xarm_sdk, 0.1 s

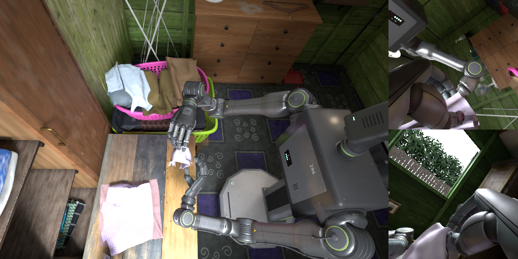R 600 -78 853, 18 68 -71, 19 68 71, 0, tips 18 51 146, 25 68 149, 5 68 149, -15 64 145, -33 66 130. L 553 -79 672, 34 -94 4, 93 33 -16, 27, tips 18 -33 148, 25 -78 149, 5 -78 149, -15 -79 145, -33 -81 130. Camera 624 276 1616, -8 -49 -87, -100 2 8
right.set_servo_cartesian([599.6, -77.8, 852.9, 135.1, -0.1, 164.8])
right.set_gripper_position(0)
right.move_thumb(18.0, 51.1, 145.6)
right.move_index(25.3, 68.0, 148.6)
right.move_middle(5.1, 67.8, 148.5)
right.move_ring(-15.0, 63.7, 144.7)
right.move_little(-33.2, 66.1, 130.1)
left.set_servo_cartesian([553.2, -79.2, 671.5, -76.0, 80.6, -146.3])
left.set_gripper_position(201)
left.move_thumb(18.0, -33.5, 148.1)
left.move_index(25.0, -78.1, 149.3)
left.move_middle(5.1, -78.5, 149.0)
left.move_ring(-15.2, -79.1, 144.7)
left.move_little(-33.2, -81.3, 130.2)

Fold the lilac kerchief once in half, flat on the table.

right.set_servo_cartesian([599.5, -77.6, 853.0, 135.1, -0.1, 164.8])
right.move_thumb(19.3, 59.7, 142.5)
right.move_index(24.8, 62.1, 146.7)
right.move_middle(5.4, 64.3, 146.7)
right.move_ring(-15.0, 64.0, 144.7)
left.set_servo_cartesian([555.4, -79.1, 671.5, -76.2, 80.7, -146.3])
left.set_gripper_position(200)
left.move_thumb(18.1, -33.3, 148.2)
left.move_index(25.0, -78.0, 149.3)
left.move_middle(5.0, -78.6, 149.0)
left.move_little(-33.1, -81.4, 130.2)
